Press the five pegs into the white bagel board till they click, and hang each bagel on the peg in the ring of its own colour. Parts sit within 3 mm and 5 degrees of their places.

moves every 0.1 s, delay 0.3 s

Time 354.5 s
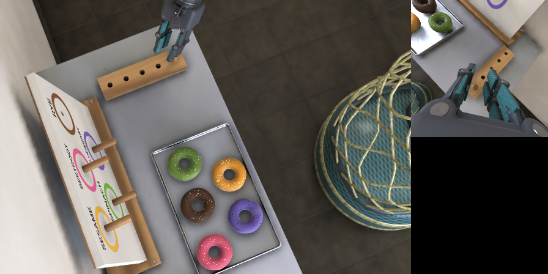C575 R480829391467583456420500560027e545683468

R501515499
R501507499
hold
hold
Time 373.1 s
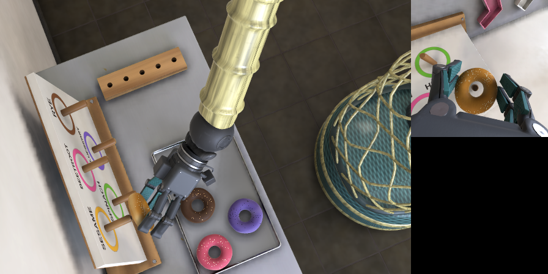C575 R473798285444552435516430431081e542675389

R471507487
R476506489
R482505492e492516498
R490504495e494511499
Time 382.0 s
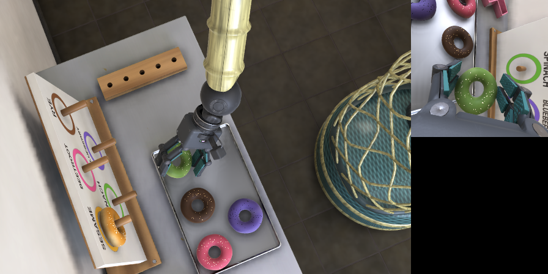C575 R486833318458576450415447490081e529694418

R499488494505488513500
R498489494505488513500
R497489494506488513500
R497490492506488513500
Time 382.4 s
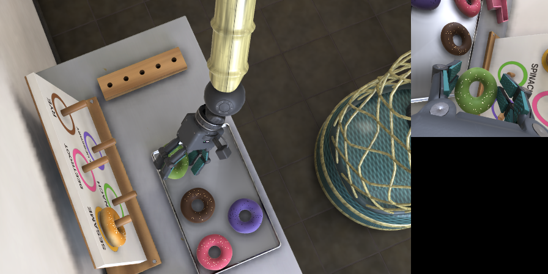C575 R486828316454573449427436475081e530691416

R496492491505488513500
R495495491505489513500e500501493
R493498491505489513500
R493501490505488513500
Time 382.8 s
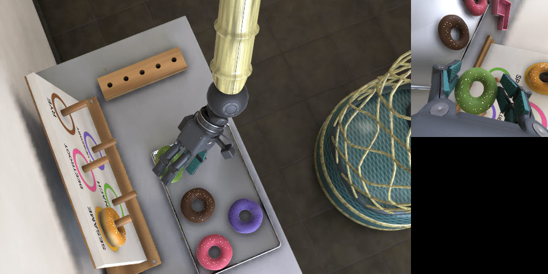C575 R485824313449568447447427457081e532687412

R494504490506488513500
R493505491506488513500
R493506492505488513500
R493506493505488513500e495512495
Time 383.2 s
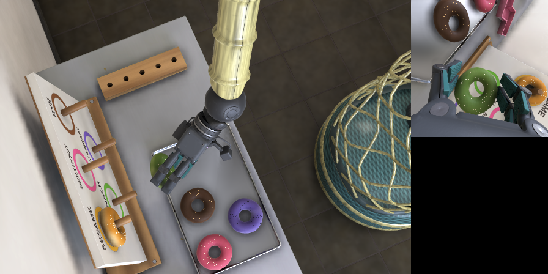C575 R482823310447563443467423446081e532688408

R492506494505489513500e496511495
R492506495505490512500
R493505495504491510500
R492502495503493508500
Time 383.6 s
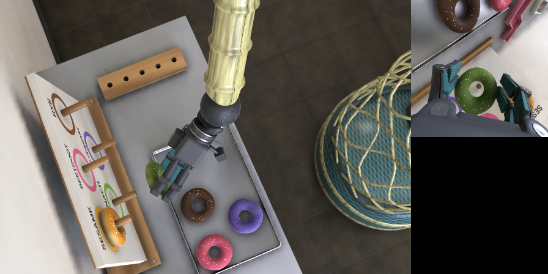C575 R478826306446556438497425434081e530692404

R492503496502495505500
R491502496
R490502495
R494500497
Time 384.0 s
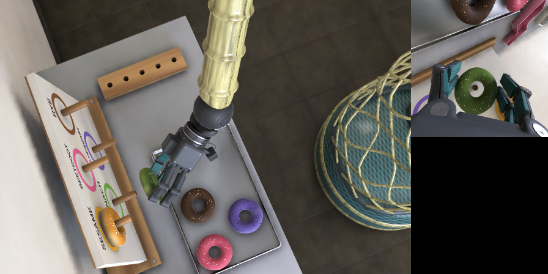C575 R475828304446553435514429431081e529696401

hold
hold
hold
R500500499
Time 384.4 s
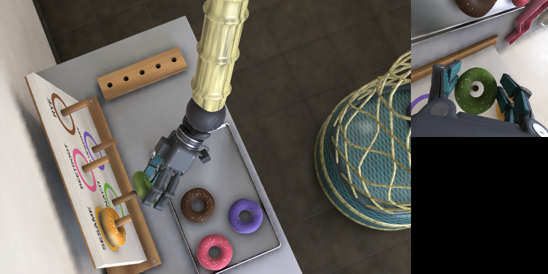C575 R471829302446553434516430431081e528698401

hold
hold
hold
R492502496500501500500e499505496
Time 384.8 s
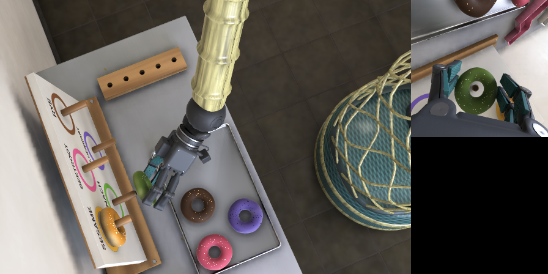C575 R471829302446553434516430431081e528698401

R482505491501502500500e498510490
R475507487e496515490
R471506486e495518493
R475506489e495518495
R482506493
